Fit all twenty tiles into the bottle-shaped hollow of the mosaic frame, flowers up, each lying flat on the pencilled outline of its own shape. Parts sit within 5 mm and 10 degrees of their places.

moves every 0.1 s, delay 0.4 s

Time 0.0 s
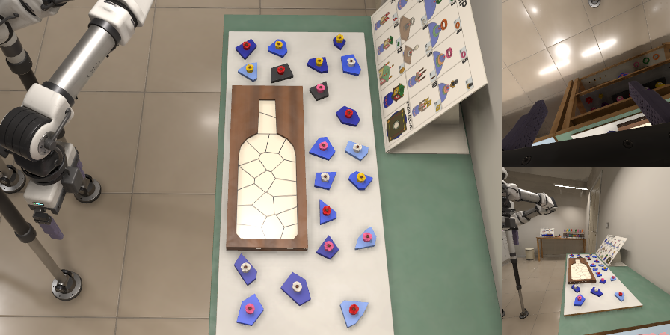C560 R419752377500600499520501598110e456688461

hold
B504498501
B513492503
B525485506
B536479509
B545474511
B550470512
B552469512
B551470512
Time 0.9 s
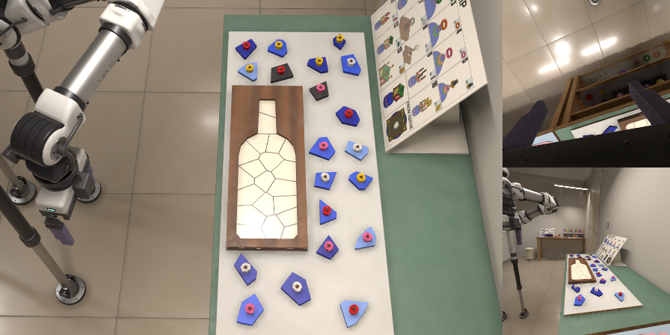C560 R427752373500600499519501598110e461688458

B546474511
B537479509
B526485506
B514491504
hold
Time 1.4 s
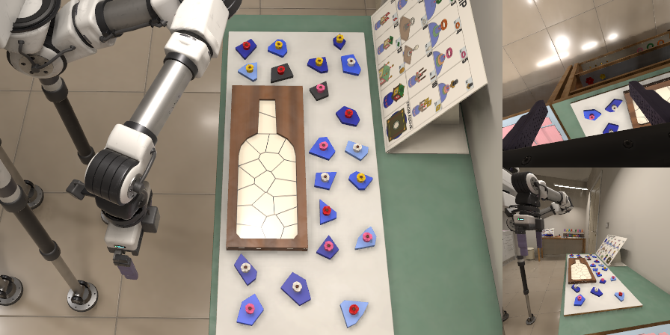C560 R455752357500600499515501599110e485688444

hold
hold
hold
hold
hold
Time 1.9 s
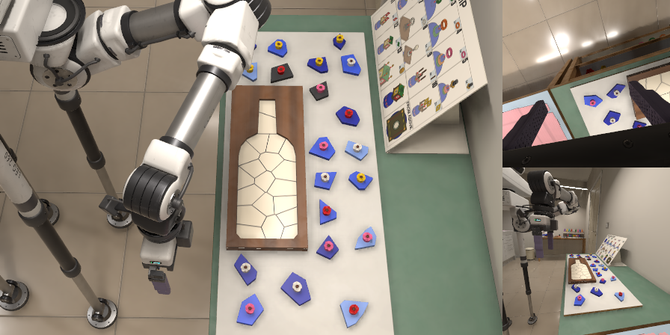C560 R466752352499600499513501599110e497688438

hold
R503500505500496500460e502504505
R507500512501491500460e504508512
R514500525501481500460e508519526
R522500538500472500460e506520541
R528501547500464500460e498509555
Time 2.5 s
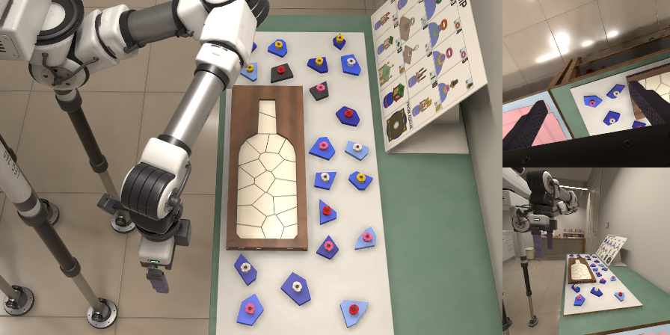C560 R465752353500600499513501599110e496688438

R530500552500460500460e489499561
R531500554501459499460e485501561
R531500555501459500466e484511558
R531500554500459500500e479510556
R532500554500458500500e473502553
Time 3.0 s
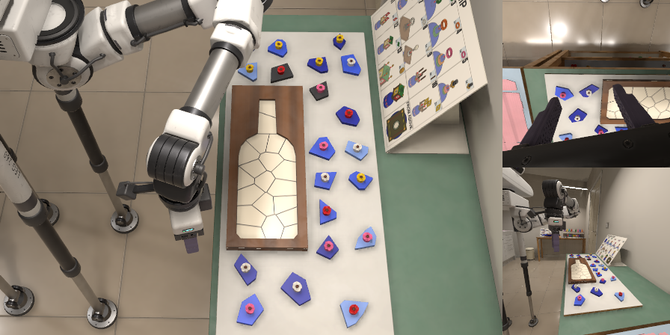C560 R475752368499600500472500596070e498695456

R531500554501458500500
R531500554501459500500
R532500554501459499500
R532501554501459499500
R531507554501459500500
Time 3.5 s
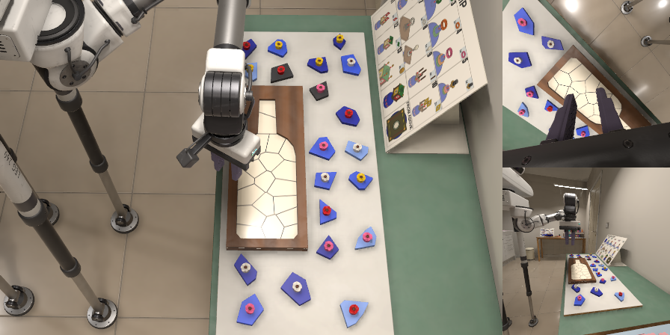C560 R493752397500600499412500548028e488697488

R531514555500458500500
R532524555500458499500
R532532554501459499500
R532537554501459500500
R532538554500459499500
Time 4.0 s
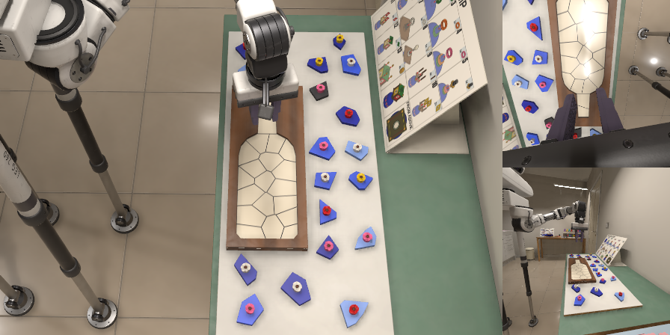C560 R510753426500600500404500473028e471696508

R532538554500459499500
R531537553501459499500
R529537549501462499500
R526537542501468499500
R518537529500478499500
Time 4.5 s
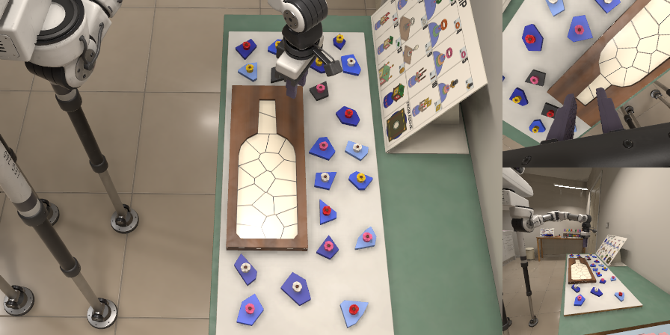C560 R528770455499600500452499413028e462701517

R511536516500487499500
R505528506
R502518501
R500509499
hold
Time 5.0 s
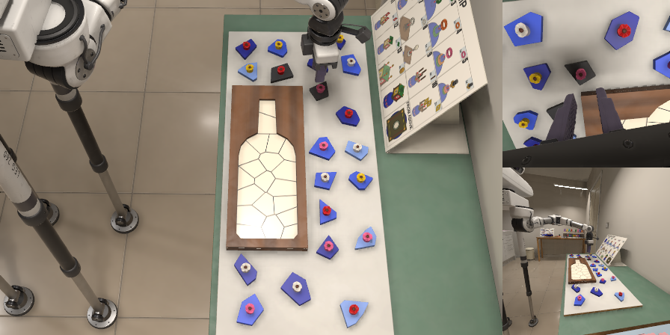C560 R542790479500600500513500401028e463711519

hold
hold
hold
R503503498
R506506497
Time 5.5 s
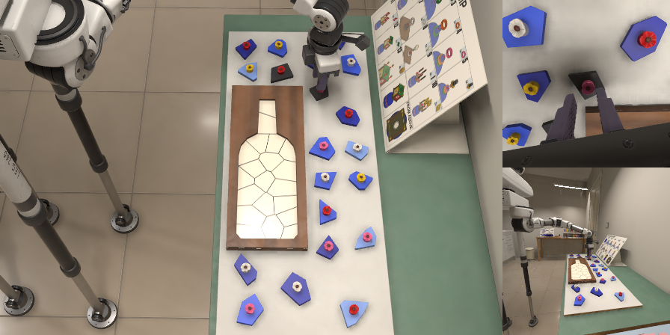C560 R543799481500600500517500402028e464716519

R505511498
R501515500
R500513500
R500509500
hold
hold
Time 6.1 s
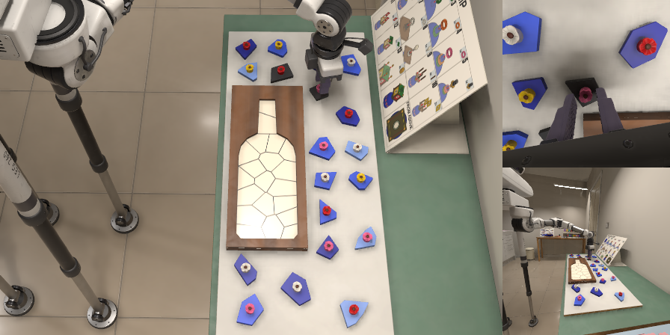C560 R545803480500600500517500402028e466717517

R500500500500500500472
hold
hold
hold
hold
hold
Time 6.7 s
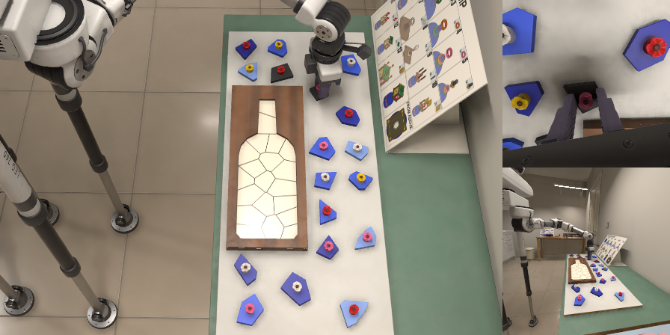C560 R545806480500600500517500402028e466720517

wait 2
R500494500
R500487500
R498477499500503500500
R495472498500508500500
R489478495500518501500e492491504
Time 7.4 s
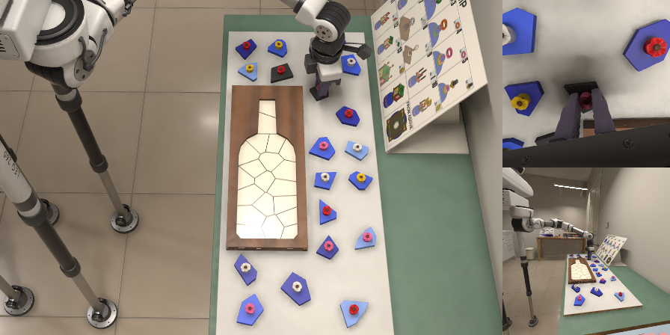C560 R545806480500600500517500402017e466720517

R484488492500529501500
R479496488500538501500
R476499488500544500500
R475500487500546500500
R475500487500546501500
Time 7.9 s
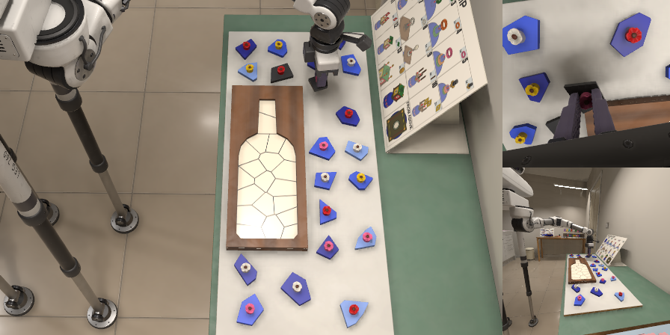C560 R542795479500600500504500400017e464714519

R475501487500546501500
R474501487499546501500
R474500487499546501500
R475500487500545501500
R477501488500542501500
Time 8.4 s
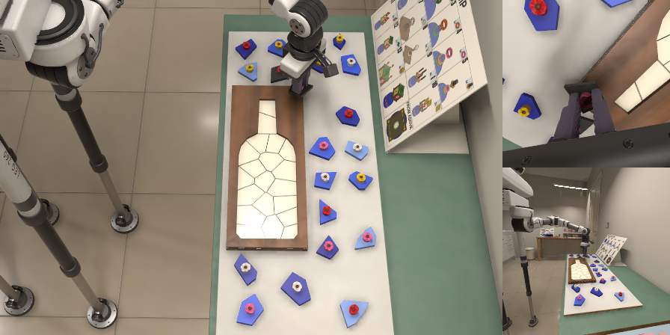C560 R530794473500600501431501428017e457713522

R480503490500537501500
R486507493500526501500
R493509496500514500500
R497508498500506500500
R499506500
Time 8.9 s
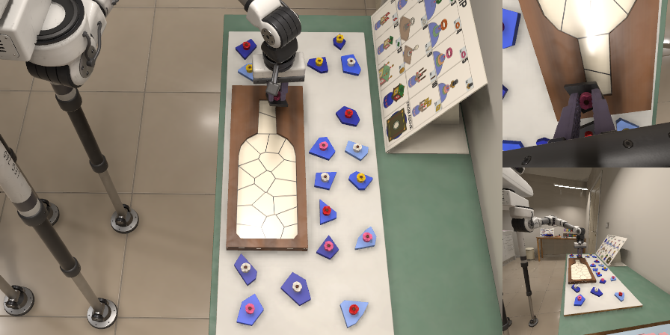C560 R516794466500600500400500503017e451712525

hold
R500501500
hold
hold
hold
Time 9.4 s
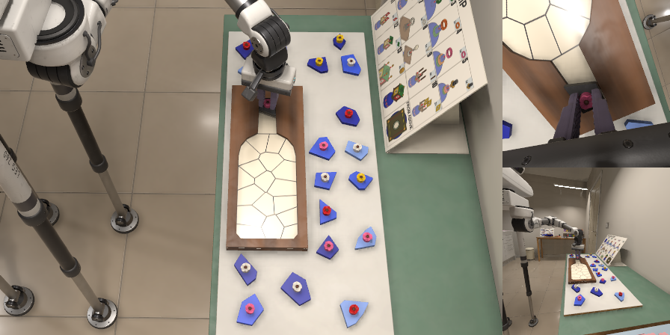C560 R512798464500600501405500530017e451714526

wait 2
R501501500
R501504500
R501505499
R501505499
R500505500
R500505501
R500504503
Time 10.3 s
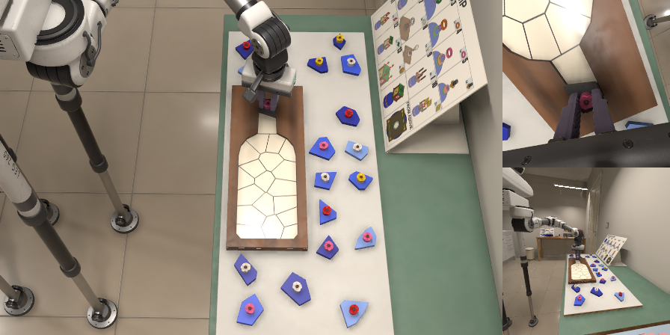C560 R512799464500600501404500529017e451714525

R500503505
R500501506
R500500506
R500500505
R500501503
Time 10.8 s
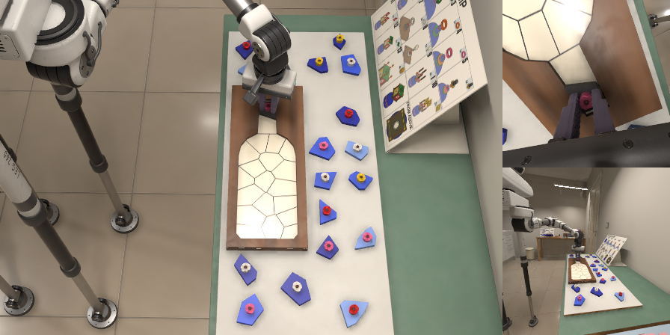C560 R513802464500600501404500529017e451716525

hold
R500501500
hold
hold
R500501499500500500512
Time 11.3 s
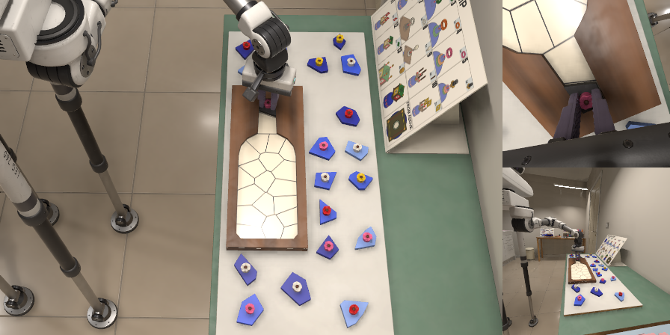C560 R513802467500600500404500529017e450716526

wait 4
R500500500
hold
hold
hold
R500495500
R500489501
R501484505500499500500e495496501
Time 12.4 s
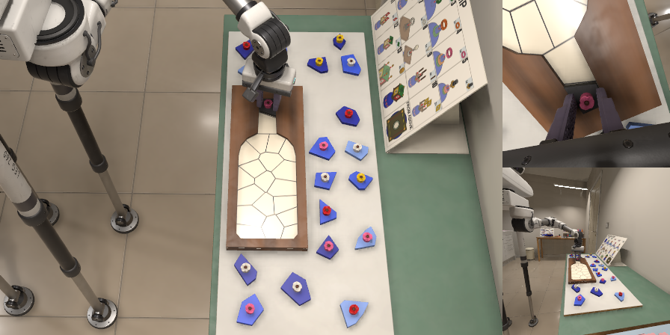C560 R513802467500600500404500529029e450716526

R503484510500497500500e491494503
R507489523499494500500e489497503
R511496535500491501500
R514501543500489500500
R514504546500488500500
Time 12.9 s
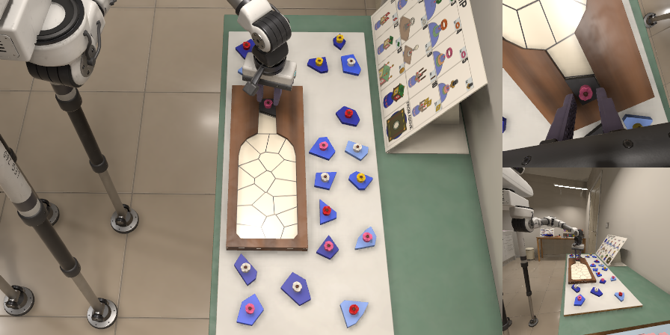C560 R513797468500600500404500528029e448714527

R511509539500490500500
R508514529500493500500
R505514516500496500500
R503509507
R501504501
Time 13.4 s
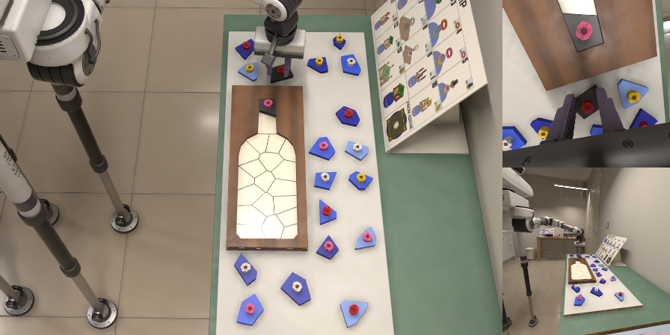C560 R520796488500600500401500510029e442714529

R500501500501500499500
hold
hold
hold
R500505500
